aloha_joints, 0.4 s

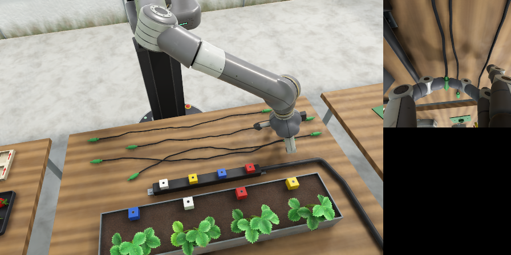R joints 14 86 66 76 -86 60 -124, 673 329 863, 3 31 -95, -95 29 6, 6, tips 0 -17 157, 30 98 175, 0 12 160, -30 99 175. Torso joints 875. Base. Camera 1091 -137 1621, -61 15 -78, 30 95 -5
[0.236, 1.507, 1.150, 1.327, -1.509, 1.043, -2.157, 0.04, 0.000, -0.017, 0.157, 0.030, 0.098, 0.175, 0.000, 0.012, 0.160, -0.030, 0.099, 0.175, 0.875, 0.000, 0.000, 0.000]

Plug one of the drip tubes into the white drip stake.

[0.371, 1.471, 1.201, 1.449, -1.437, 0.966, -2.009, 0.00, 0.000, -0.008, 0.152, 0.030, 0.096, 0.175, 0.000, -0.005, 0.150, -0.030, 0.095, 0.176, 0.875, 0.000, 0.000, 0.000]
